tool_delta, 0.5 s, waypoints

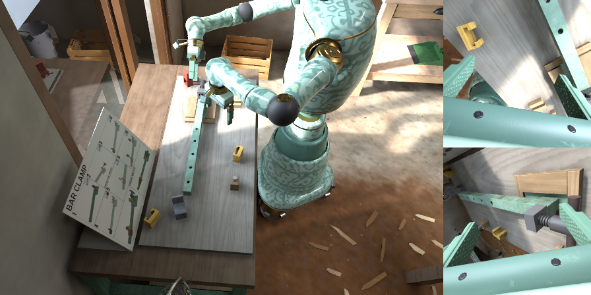R -116 1008 1178, -5 71 -70, 5 71 71, 110. L -6 972 934, 0 100 0, -65 0 76, 110. Base. Camera 1171, 0 79 62, 100 0 0

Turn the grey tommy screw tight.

R500508508500500500500 L500500500 B500500500
